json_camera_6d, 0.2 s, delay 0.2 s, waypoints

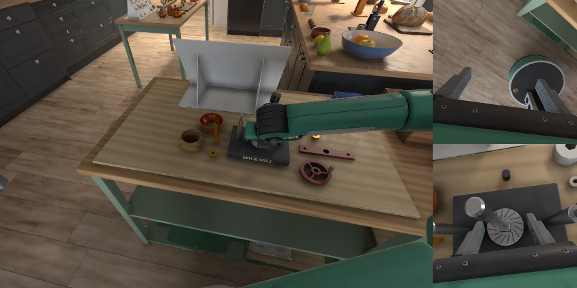R 148 -20 668, 8 15 99, 99 10 -10, 72. L -490 84 384, 0 69 72, 98 -15 15, 110. Base. Camera 527, 0 -69 -72
{"right": {"position": [0.148, -0.020, 0.668], "rotation": [0.113, -0.984, 0.138, 0.990, 0.100, -0.100], "gripper": 0.072}, "left": {"position": [-0.490, 0.084, 0.384], "rotation": [-0.210, -0.705, 0.678, 0.978, -0.150, 0.146], "gripper": 0.110}, "base": [0.000, 0.000, 0.000]}

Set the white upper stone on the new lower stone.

{"right": {"position": [0.147, -0.025, 0.663], "rotation": [0.110, -0.984, 0.143, 0.991, 0.098, -0.090], "gripper": 0.072}, "left": {"position": [-0.490, 0.084, 0.385], "rotation": [-0.209, -0.706, 0.677, 0.978, -0.150, 0.146], "gripper": 0.110}, "base": [0.000, -0.001, 0.001]}
